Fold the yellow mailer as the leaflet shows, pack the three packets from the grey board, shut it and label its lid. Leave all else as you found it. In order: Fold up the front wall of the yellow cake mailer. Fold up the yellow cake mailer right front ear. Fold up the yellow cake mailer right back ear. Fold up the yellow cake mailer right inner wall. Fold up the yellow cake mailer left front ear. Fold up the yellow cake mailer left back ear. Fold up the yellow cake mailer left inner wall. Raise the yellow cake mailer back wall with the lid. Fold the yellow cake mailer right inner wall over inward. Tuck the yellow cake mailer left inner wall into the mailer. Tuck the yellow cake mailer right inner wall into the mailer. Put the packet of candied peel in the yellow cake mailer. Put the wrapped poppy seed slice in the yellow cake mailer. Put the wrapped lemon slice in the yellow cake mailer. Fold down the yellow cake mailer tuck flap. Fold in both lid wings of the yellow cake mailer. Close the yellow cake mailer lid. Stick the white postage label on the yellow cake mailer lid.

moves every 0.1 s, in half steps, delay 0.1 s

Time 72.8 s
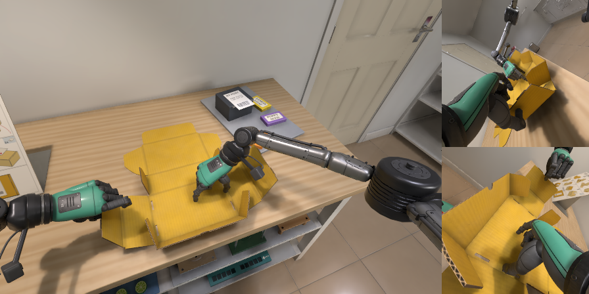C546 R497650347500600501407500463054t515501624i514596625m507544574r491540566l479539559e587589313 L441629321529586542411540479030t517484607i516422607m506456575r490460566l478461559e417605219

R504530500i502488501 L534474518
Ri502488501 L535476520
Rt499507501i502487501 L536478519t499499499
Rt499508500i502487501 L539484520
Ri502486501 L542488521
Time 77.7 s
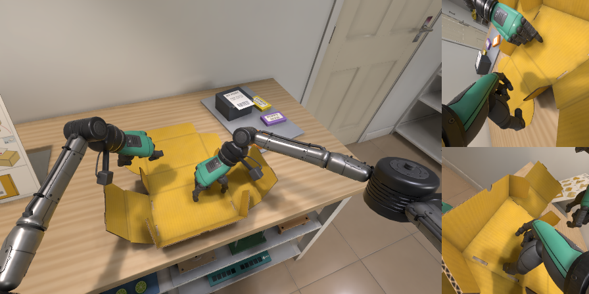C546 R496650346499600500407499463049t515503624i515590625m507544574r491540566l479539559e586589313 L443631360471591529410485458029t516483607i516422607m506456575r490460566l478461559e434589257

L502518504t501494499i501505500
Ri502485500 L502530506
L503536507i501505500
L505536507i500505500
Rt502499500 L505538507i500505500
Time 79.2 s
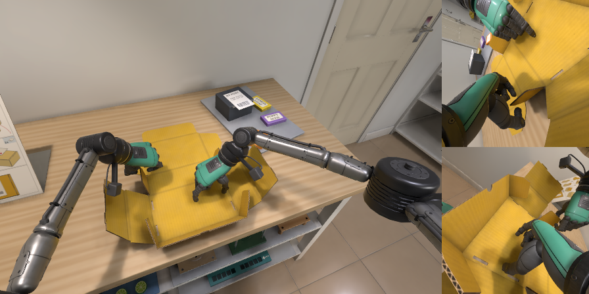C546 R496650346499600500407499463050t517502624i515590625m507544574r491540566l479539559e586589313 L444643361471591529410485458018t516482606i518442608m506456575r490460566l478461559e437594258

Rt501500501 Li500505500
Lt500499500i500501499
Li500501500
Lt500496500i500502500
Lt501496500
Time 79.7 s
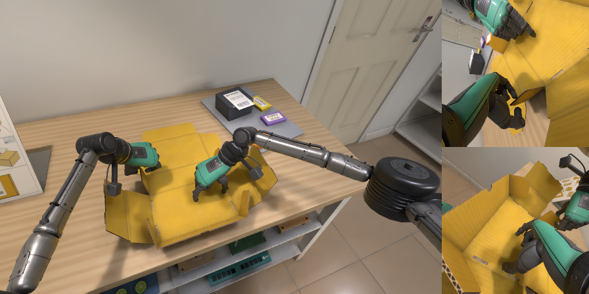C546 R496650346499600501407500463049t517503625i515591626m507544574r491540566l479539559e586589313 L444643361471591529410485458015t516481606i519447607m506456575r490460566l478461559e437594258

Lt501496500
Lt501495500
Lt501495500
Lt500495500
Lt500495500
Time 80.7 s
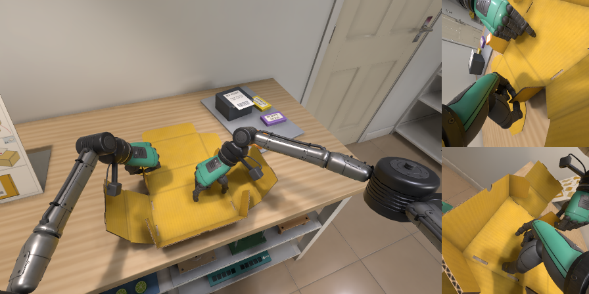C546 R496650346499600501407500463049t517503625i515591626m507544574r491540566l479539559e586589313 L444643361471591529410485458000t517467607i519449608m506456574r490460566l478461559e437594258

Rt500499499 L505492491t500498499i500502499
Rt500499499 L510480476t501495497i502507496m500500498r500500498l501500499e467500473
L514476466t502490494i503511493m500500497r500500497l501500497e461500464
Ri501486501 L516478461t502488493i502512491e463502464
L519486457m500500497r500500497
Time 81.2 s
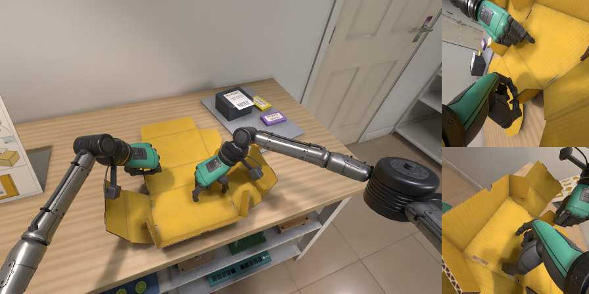C546 R496650346499600500407499463050t517502624i515591625m507544574r491540566l479539559e586589313 L446639356471591529410485458000t518465607i522449608m506456573r490460565l479461558e431594253

L520490455t502487493i503513491m500500497r500500497l501500498
Rt500500501 L517498454m500500497l501500498
L518504455m500500497r500500497l500500498
Rt501501501 L517514458m500500497r500500497l500500498
Ri500486501 L515522459
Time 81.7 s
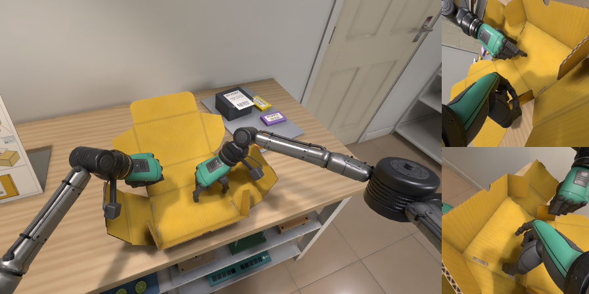C546 R496650346499600500407499463050t516502624i516590625m507544574r491540566l479539559e586589313 L451637344472591529410486458000t518464607i519450608m507456569r490460561l479460555e423596243

L513526464498498501500m500500497r500499497l500499498
Rt501501500i499486501 L509526475
L505520487
Lm500499498r499499499l500499499
hold
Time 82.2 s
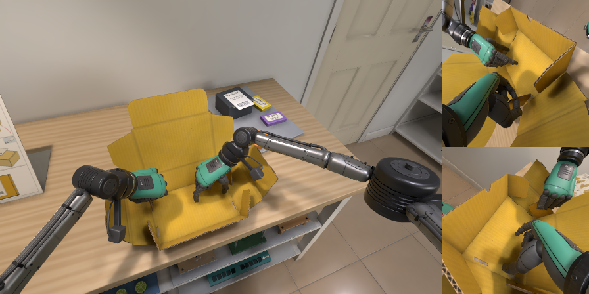C546 R497650346499600500407499462049t516502624i516590626m507544574r491540566l479539559e586590313 L455641336471591530410486458000t518464607i519450608m507456565r490459557l479459552e420598236

hold
Ri499487500 Lr500499499l500499499
Rt501501500
hold
Rt502502500
Ri500487500
hold
hold
Ri500487500
hold
Rt502503501
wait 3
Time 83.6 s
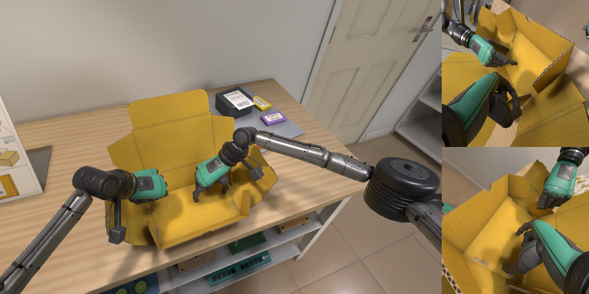C546 R497650346500600500407500462050t516502625i515590625m507544574r491540566l479539559e586589313 L455641335472591529410486458000t518464607i519450608m507455563r490458556l478458551e420598236

Ri500487501
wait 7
Rt502503500
Ri499487501
hold
Lt500487492m500500499r500499500
hold
hold
hold
Rt502502500
Rt502501500
hold
hold
Ri500488500
hold
hold
Rt502500500
hold
hold
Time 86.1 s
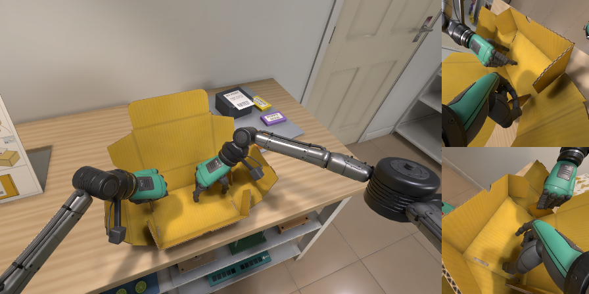C546 R497650346499600500407499462049t517503624i515590625m507544574r491540566l479539559e586589313 L455641335472591529410486458000t518464607i519450608m507455562r490457556l478458551e420598236

Rt501500500
hold
Ri500489501
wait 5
R509498505 L496510502t500485491i503515489
R509464507502500490500 L497512497t501482488i504518486
R502426506t499500500i500494500e506456508 L497512497t501481488
R496402502501498497500t498499500i500507499e504448509
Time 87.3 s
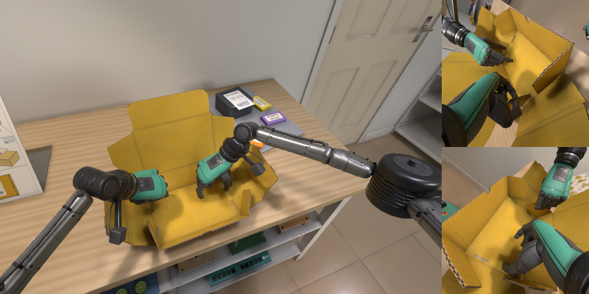C546 R498645347502600501407502462043t518503624i515580626m507544574r491540566l479539559e587588314 L455641335472591529410486458000t518464606i520450607m507455562r490457556l478458551e420598235

R496396500i500510499 Lt501481488
R500402500t498500500
R509408501501506502500t499500500i500505500
R522420500500514504500
R538442497499530509500e570480490
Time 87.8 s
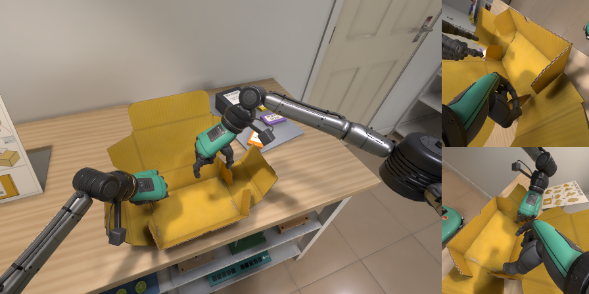C546 R499618347502600502407502464049t515503624i515590625m507544574r491540566l479539559e590576315 L455642335472591529410486458000t518464606i520450607m507455562r490457556l478458551e420598235

R550462494499544513500e597486478
R558474493498550516500e608492467
R560476492498550516500e601490461
R557476491498550516500
R555474492498550516500
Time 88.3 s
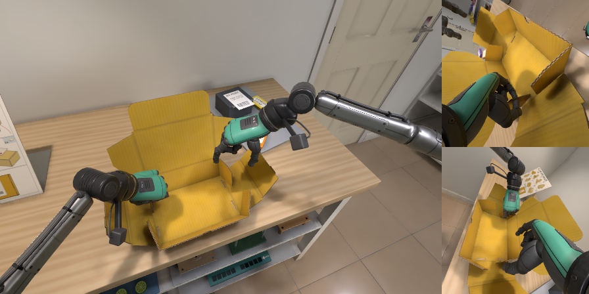C546 R513608345489599503401489505049t515503624i515591625m507544574r491540566l479539559e614572309 L455642335472591529410486458000t518464606i520450607m507455562r490457556l478458551e420598235

R551476492499544513500
R544480492498538512500
R524490496499522507500
R506498499
hold
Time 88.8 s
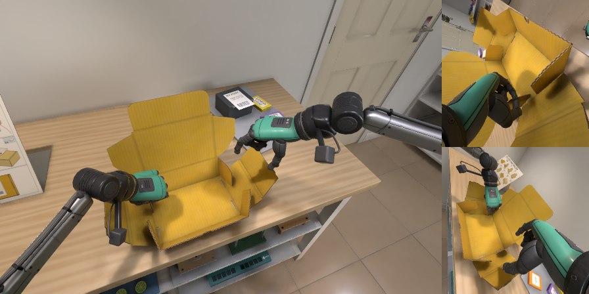C546 R524603343480598508409479536049t515503624i515591625m507544574r491540566l479539559e631570297 L455642335472591529410486458000t518464606i520450607m507455562r490457556l478458551e420598235

R498500501500500500500
hold
hold
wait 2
R498502501
R497502503
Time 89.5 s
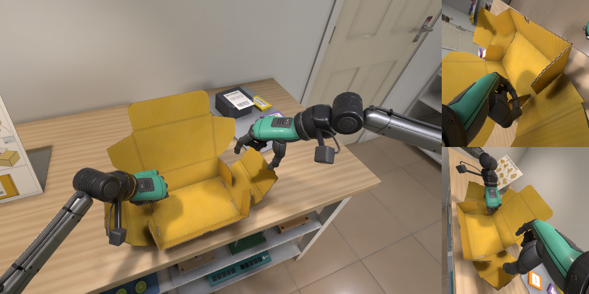C546 R524603343480598508409479536049t515503624i515591625m507544574r491540566l479539559e631570297 L455642335472591529410486458000t518464606i520450607m507455562r490457556l478458551e420598235

hold
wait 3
Rt500496500i502504500m499501511
Rt500491500i505509500m498514534
Rt500487499i506512499m499536547
Rt500489499i506507500m501557539
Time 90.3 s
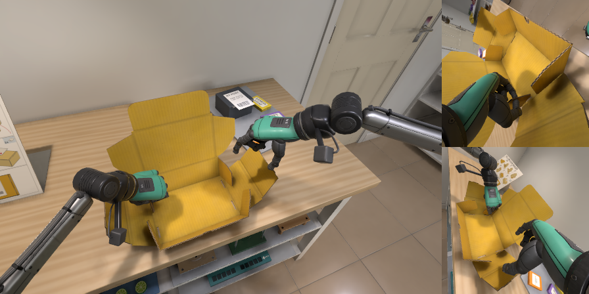C546 R523603343480598508409479536055t515499624i517595626m506544587r491540566l479539559e631570297 L455642335472591529410486458000t518464606i520450607m507455562r490457556l478458551e420598235

Rt500493499i505506499m501545519
Rm501531503
hold
hold
R514510503500514504500
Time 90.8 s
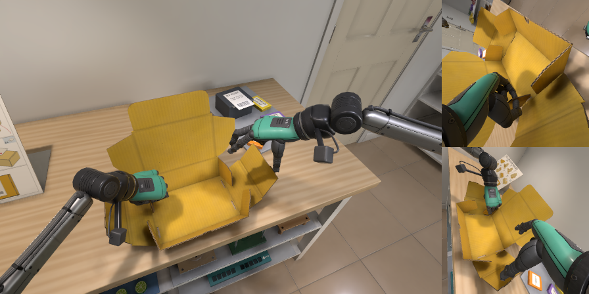C546 R523603343480598508409479536096t515488623i524605625m506604625r491540566l479539559e631570297 L455642335472591529410486458000t518464606i520450607m507455562r490457556l478458551e420598235

R529518503501526513500
R540522503501534517500
R545526503502540519500
R545528503502542521500
R544526501502542521500
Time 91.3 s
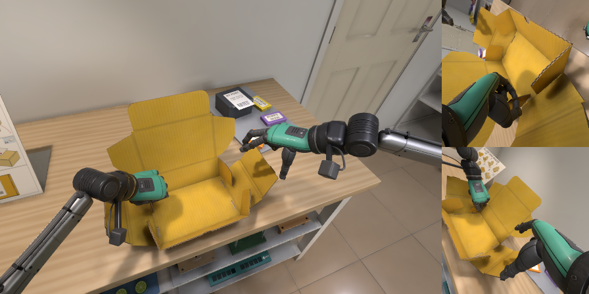C546 R531608344472595515424469556096t515488623i524605625m506606625r491540566l479539559e640571288 L455642335472591529410486458000t518464606i520450607m507455562r490457556l478458551e420598235

R545526503502542519500
R543528504502542519500
R541528504502542519500
R540530503502540519500
R534538503503532516500
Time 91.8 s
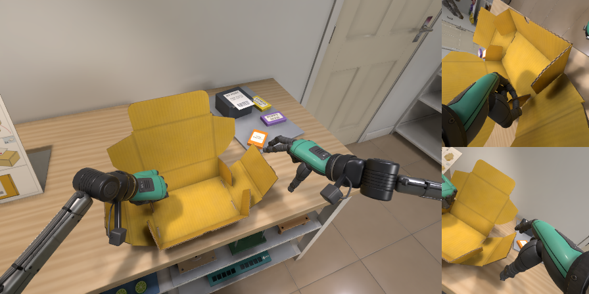C546 R543615345463588529458456579096t515488623i524605625m506606625r491540566l479539559e647571276 L455642335472591529410486458000t518464606i520450607m507455562r490457556l478458551e420598235

R523546503503524512500
R512554503
R503556501
R500536500
R499512503
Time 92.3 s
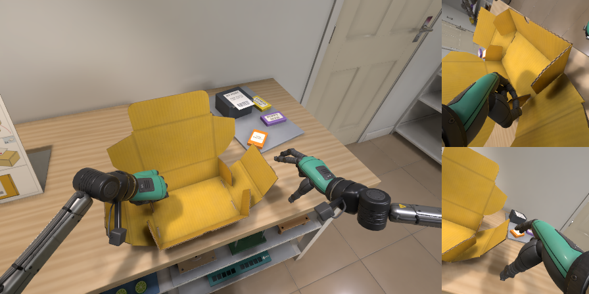C546 R548628346461584537476452584096t515488623i524605625m506606625r491540566l479539559e648573276 L455642335472591529410486458000t518464606i520450607m507455562r490457556l478458551e420598235

hold
hold
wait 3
R500498500
hold
hold
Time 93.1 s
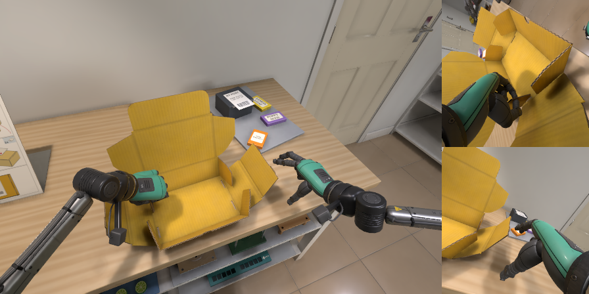C546 R548629346461584537476452584096t515488623i524605625m506606625r491540566l479539559e647573276 L455642335472591529410486458000t518464606i520450607m507455562r490457556l478458551e420598235

R498500501
hold
R496502500
R482506488494498496500
R468512475492498492500 Lt500481487i504517487
R454506468500500496500
R447500466511502500500
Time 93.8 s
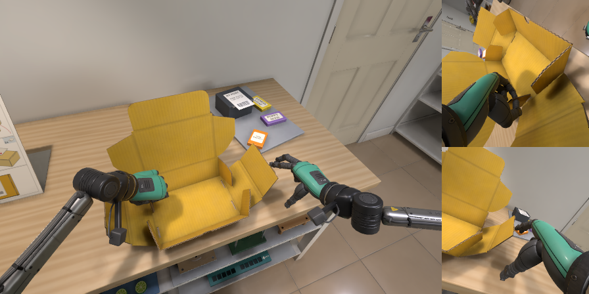C546 R545630343463586534474455585096t515488623i524605625m506606625r491540566l479539559e646574279 L455642335472591529410486458000t518464606i519450607m507455562r490457556l478458551e420598235

R443496468517502504500e468530542
R444496470518502506500e462530544 L496510500
R447494473515502505500i500501499 L497516493
R452498475510502502500 L501526487
R458500477508502499500 L500534489
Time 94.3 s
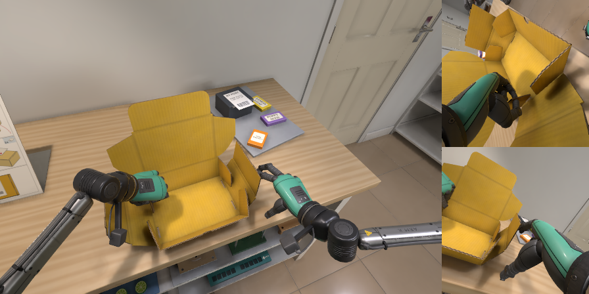C546 R531629335461580546478444580096t515488623i524605625m506606625r491540566l479539559e637582289 L455642334472591529410486458000t518464606i519450607m507455562r490457556l478458551e419599234

R456498479508502499500i500503499 L497536497
R456500488506500498500i501505498 L494526502
R458500498503500497500
R466500517499500492500i501505498 L494516502
R473498533495498489500e473490524
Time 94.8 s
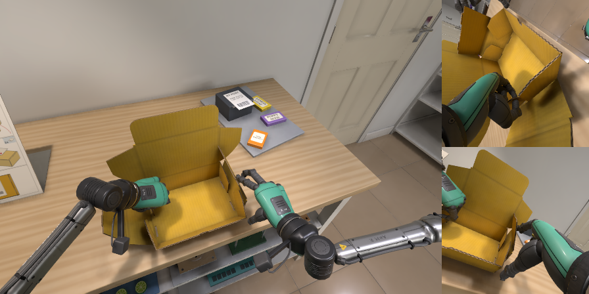C546 R520629331463578551478439576096t515488623i523604625m506606625r491540566l479539559e626590297 L456646333472591530410486458000t517464606i519450607m507455562r490457556l478458551e419600233

R476498541493496488500i502505498
R475500539490498487500
R473506529483500481500
R470510517478502474500
R472512510475504467500t501502501
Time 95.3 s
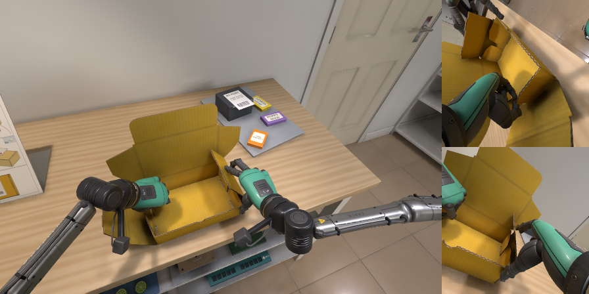C546 R514629339473586544470449581096t515486623i523606624m506606625r491540566l479539559e619588304 L456646333472591529410486458000t517464606i519450607m507455562r490457556l478458551e419600233

R475516508474504463500
R484518509475506463500
R494518511479506466500t501502501i502502499e447484523
R499518513482504473500t501502501e459486515
R503520512482504479500i500502499e472492510
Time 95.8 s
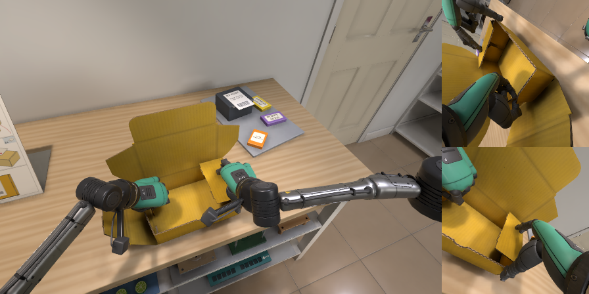C546 R510632340502597525463477590096t515487623i525606624m506607625r491540566l479539559e604585311 L456646333472591530411486458000t517464606i519450607m507455562r490457556l478458551e419600233

R503520507t501503501
R504518505493502494500i499502499m501497502
Rm502496503
Ri499502500
Rt500502501m502495503
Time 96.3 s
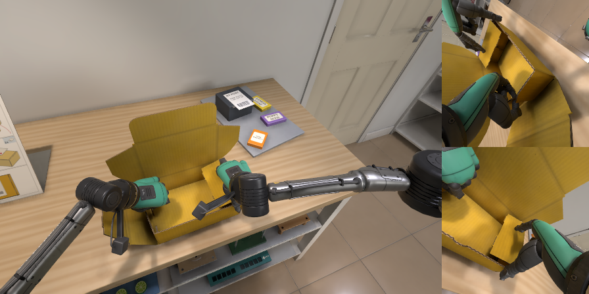C546 R510633341510597521463484591096t516488623i524603625m505609624r491540566l479539559e600583313 L456646333472591530410486458000t517464606i519450607m507455562r490457556l478458551e419600233

hold
Rt499502501m502494503
hold
Rm502493502
L500508504
